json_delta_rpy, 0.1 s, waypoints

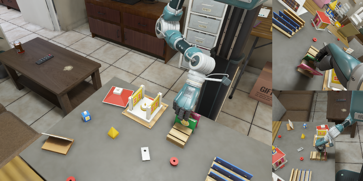R 308 75 820, 0 1 -100, 97 24 0, 0, tips 15 37 124, 21 51 124, 4 51 123, -10 40 67, -21 39 60. Base. Camera 782 314 1425, -48 -55 -68, -75 67 -1

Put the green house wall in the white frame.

{"arm": {"position": {"x": 0.0, "y": -0.1, "z": 0.1}, "thumb": {"thumb_x": 0.4, "thumb_y": 10.2, "thumb_z": -2.5}, "index": {"index_x": -0.3, "index_y": -4.6, "index_z": -2.0}, "middle": {"middle_x": 0.5, "middle_y": -4.2, "middle_z": -2.3}, "ring": {"ring_x": -0.1, "ring_y": 0.1, "ring_z": 0.3}, "little": {"little_x": 0.6, "little_y": 0.1, "little_z": -0.4}}, "base": {"forward": -0.4, "left": -0.1, "turn_left": 0.0}}
